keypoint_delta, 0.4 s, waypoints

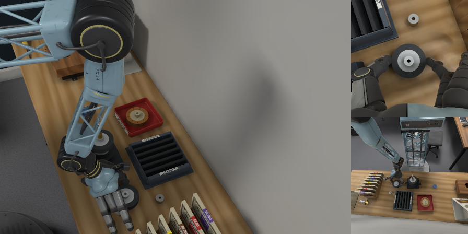R -66 1119 656, 50 86 4, 8 1 -100, 88, tips 0 -59 176, 30 125 157, 0 53 178, -30 122 160. Camera 1944, 7 74 67, 100 -9 0

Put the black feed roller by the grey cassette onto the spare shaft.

R500500500502500480498500520t500516500i500492507m500475497r500492506
